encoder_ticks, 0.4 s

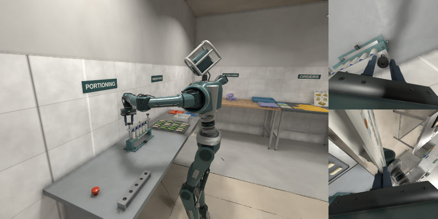R joints 56 121 -85 119 -50 92 -92, 108 -409 251, -40 61 -68, -87 -1 50, 2. L joints 87 38 -90 79 88 -89 1, 546 230 227, 0 1 -100, 63 78 1, 37. Torso joints 483. Base. Camera -157 1169 638, 38 -89 -25, -92 -40 1
2688,3429,1080,3402,1482,3097,1003,2,3038,2486,1029,2945,3044,1037,2063,37,483,0,0,2048

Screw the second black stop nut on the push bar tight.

2688,3428,1080,3401,1482,3098,1004,0,3024,2484,1051,2943,3030,1027,2647,37,484,0,0,2048
